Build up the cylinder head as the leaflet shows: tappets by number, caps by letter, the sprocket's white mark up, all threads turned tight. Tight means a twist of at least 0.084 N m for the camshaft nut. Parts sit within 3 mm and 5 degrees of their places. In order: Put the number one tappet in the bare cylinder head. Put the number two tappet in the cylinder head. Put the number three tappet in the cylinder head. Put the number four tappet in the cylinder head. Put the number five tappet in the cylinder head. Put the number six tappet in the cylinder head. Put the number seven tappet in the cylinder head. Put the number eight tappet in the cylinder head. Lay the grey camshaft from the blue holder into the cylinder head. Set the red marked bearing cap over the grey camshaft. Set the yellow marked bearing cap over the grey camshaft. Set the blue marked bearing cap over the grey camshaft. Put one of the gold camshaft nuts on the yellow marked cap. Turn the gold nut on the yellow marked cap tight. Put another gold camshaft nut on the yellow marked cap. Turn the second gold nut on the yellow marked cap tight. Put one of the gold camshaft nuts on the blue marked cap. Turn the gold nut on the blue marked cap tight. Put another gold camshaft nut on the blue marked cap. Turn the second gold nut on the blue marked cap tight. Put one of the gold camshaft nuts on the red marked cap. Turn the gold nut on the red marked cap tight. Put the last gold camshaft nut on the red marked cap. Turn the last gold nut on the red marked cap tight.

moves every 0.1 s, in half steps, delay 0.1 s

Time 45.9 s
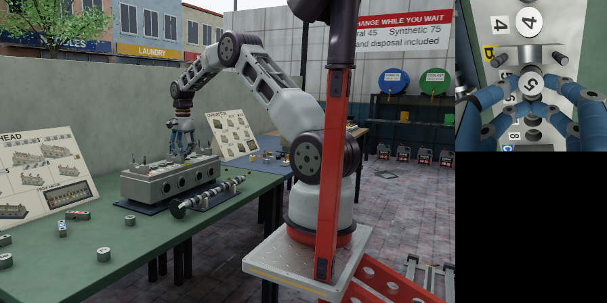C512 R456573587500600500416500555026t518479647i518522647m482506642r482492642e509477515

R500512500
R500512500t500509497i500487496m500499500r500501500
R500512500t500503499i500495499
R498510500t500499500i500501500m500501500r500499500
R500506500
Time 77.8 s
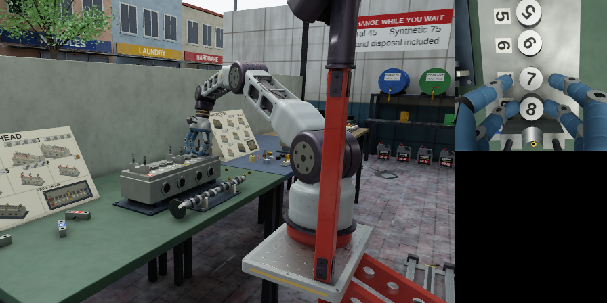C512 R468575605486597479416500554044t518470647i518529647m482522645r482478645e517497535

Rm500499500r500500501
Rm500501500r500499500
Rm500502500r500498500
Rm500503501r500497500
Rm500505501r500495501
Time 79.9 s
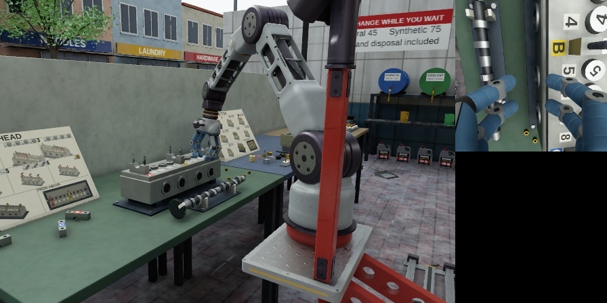C512 R479573570485599499417488555037t518474646i518527646m482526646r482474646e528458503

R533530398512500501500
R530542404512500501500
R527554415512502501500
R523560435510502499500
R514558460
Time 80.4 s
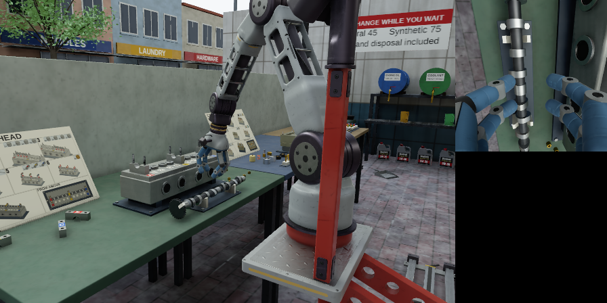C512 R487584548484598510418481554037t518473646i518527647m482527646r482473647e531450491

R506544481502500500500
hold
hold
hold
R500500500
R500504502
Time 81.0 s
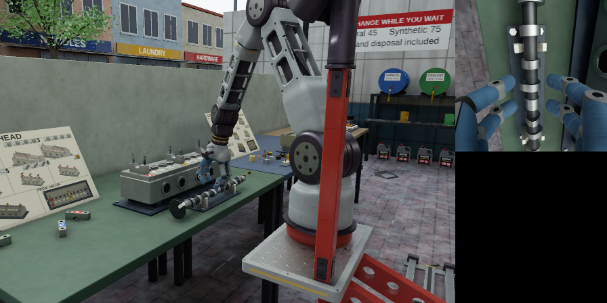C512 R487590546484598511418481553037t518473646i518527647m482527646r482473647e529452493

R496526504503500506500
R495546509505500512500
R495556509505500510500
R495546507
R494528503
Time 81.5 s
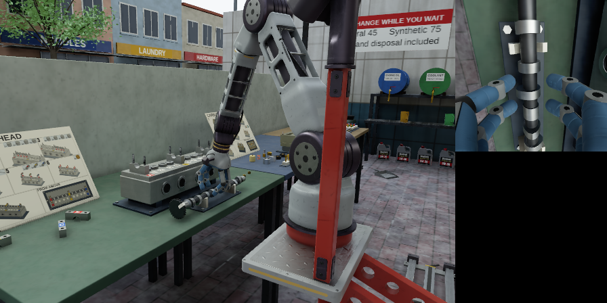C512 R486599548479597513419475553037t518473646i518527647m482527646r482473647e526457500

R498510500
hold
R500500500t500501500i500498500m500499500r500502500
Rt500505500i500495500m500496500r500505500
Ri500495500r500505500
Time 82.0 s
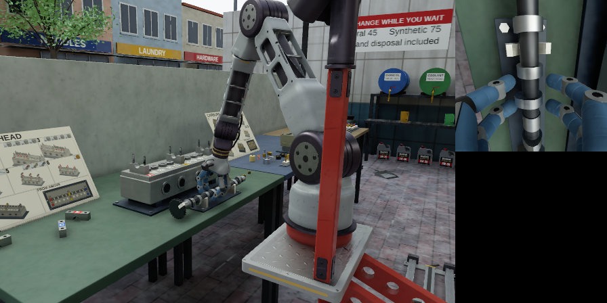C512 R486601548479597513419475553034t518475646i518525647m482526646r482475647e525457501

Rt500505500i500495500m500496500r500505500
Rt500505500i500495500m500496500r500505500
Rt500505500i500495500m500496500r500505500
Rt500505500i500495500m500496500r500505500
Rt500505500i500495500m500496500r500505500
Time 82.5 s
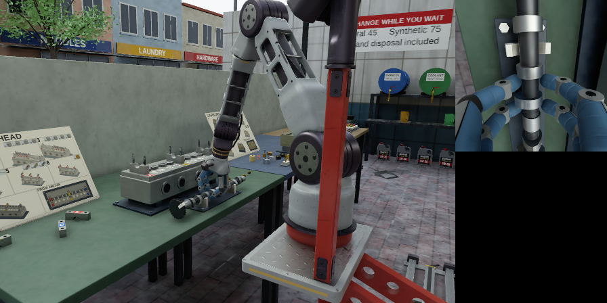C512 R486601548479597513419475553020t518482647i518518647m482520646r482482647e525457501

Rt500499500i500495500m500496501r500505500
Ri500499500m500496501r500501500
Rm500495500r500500499
Rt500502500i500496499m500498499r500504499
Rt500512496i500483493m500485493r500517493
Rt500521491i500471486m500473486r500530486
Rt500525487i500464479m500466480r500537479
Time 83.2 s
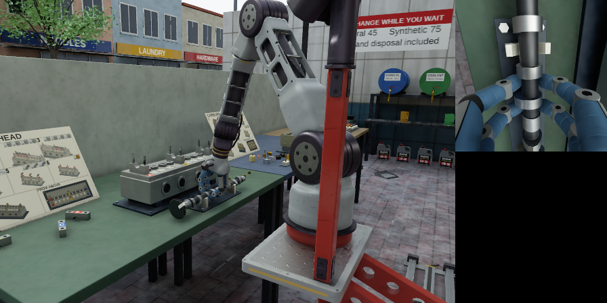C512 R486601548479597513419475553015t518484647i518515647m482515646r482484647e525458501

hold
Rt500523488m500467481r500535480
Ri500466480
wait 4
R500494500
hold
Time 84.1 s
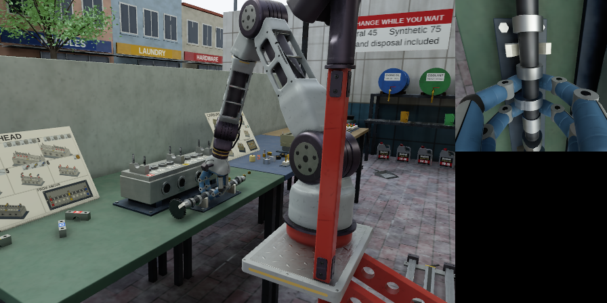C512 R486601548479597513419475553013t518485646i518514646m482514646r482485646e525458501

hold
R502466500
R500436500
R496402502500500498500
R490380505499500494500
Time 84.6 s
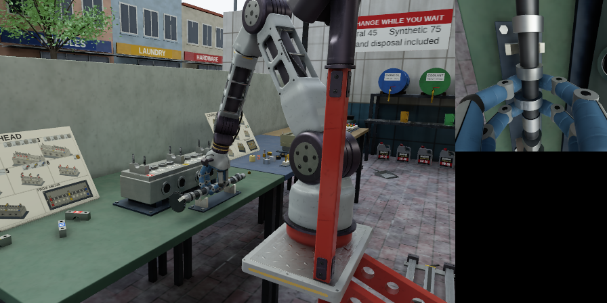C512 R485592548479597512419476553013t519484646i518514646m482514646r482485647e528453495

R477378513497500490500
R464386520493500487500
R447404528488500479500
R435408533487500475500
R423420536485500471500
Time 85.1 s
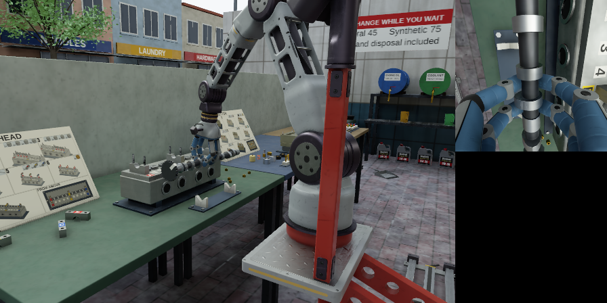C512 R476568553493600505416491554013t519485646i518514646m482514646r482485647e528450488

R418428539483500472500
R412436544483500470500
R410444546482500468500
R414458541483498470500
R420470539485498471500
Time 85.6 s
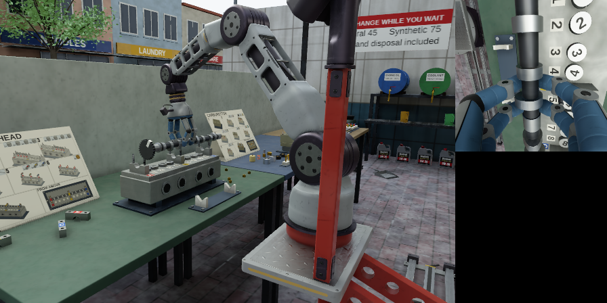C512 R456556562519598489418522553013t518485646i518514646m482515646r482485647e507469503

R431488534487500475500
R441512528490500479500
R460532518493500487500
R477540511497500492500
R492528505
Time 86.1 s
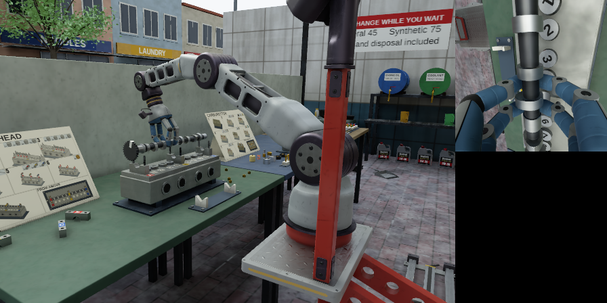C512 R444562568534592481423539550013t518485646i518514646m482515646r482486647e491496514

R498516502
hold
hold
hold
R502500498500502498500
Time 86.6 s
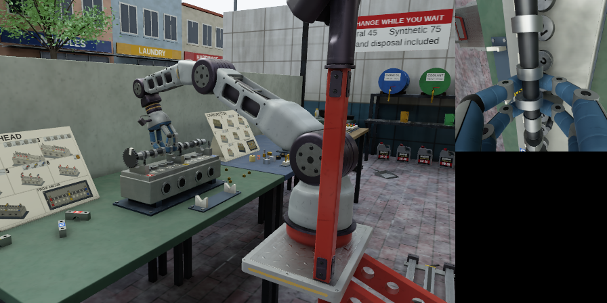C512 R443565568534592481423539550013t518485646i518514646m482515646r482486647e490497515

R504514498499504494500
R504524500
R502520500
R500510500
R498504500
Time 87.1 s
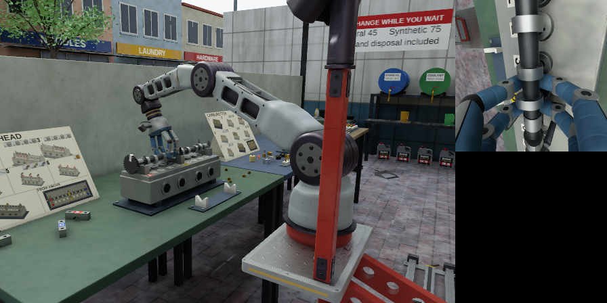C512 R444572568536591480425541551013t518485646i518514646m482515646r482486647e489499516

hold
hold
R502500500t500517492i500473486m500474487r500527486
Rt500506498i500490497m500490497r500510497
Rt500499500i500500501m500500501r500500501
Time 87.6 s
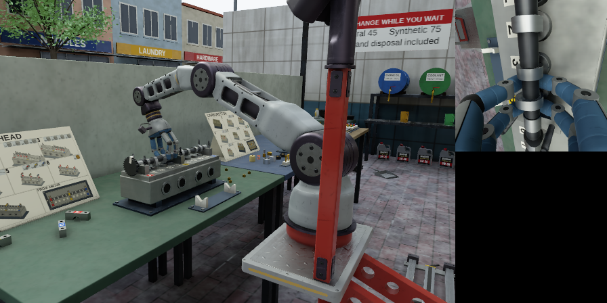C512 R444572568536591480425541551014t518485646i518514646m482516646r482486647e489499516

Ri500501500m500501500r500499500
hold
Rt500499500i500500499m500500499r500499499
R500502500t500497499i500502499m500502499r500497499
Rt500492500i500508499m500507499r500491499
Rt500489500i500512499m500511499r500488499
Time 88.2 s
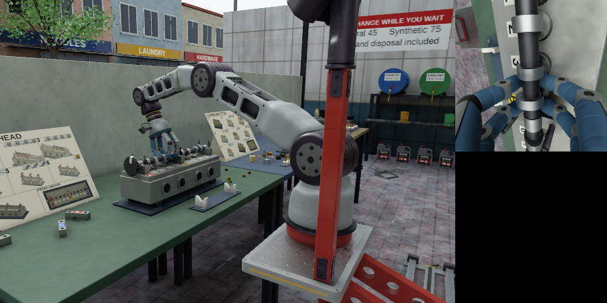C512 R444572568536591480425541551023t518480645i518519646m482520646r482481646e489500516

Rt500492501i500510500m500509500r500490500
hold
Rm500501501r500498501
R500498500
R492482503i500500501
R487464507t500498500i500502500m500502500r500498500
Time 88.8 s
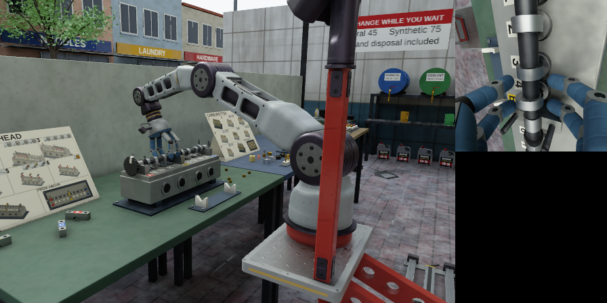C512 R444572568536591480425541551040t518472646i518528646m482528647r482472647e489500516

R487458505502500504500t500495500i500504500m500505500r500495500
R494464501505500508500i500504500
R501468492512498521500
R505476487518498532500
R510478481525498544500
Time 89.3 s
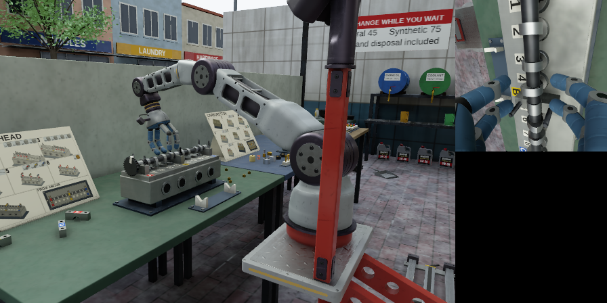C512 R442564568528595485421531553049t518467646i518532647m482533647r482467647e494487511

R510492479527498549500
R512500479525498546500
R508514485518500534500
R503520494510500519500
hold
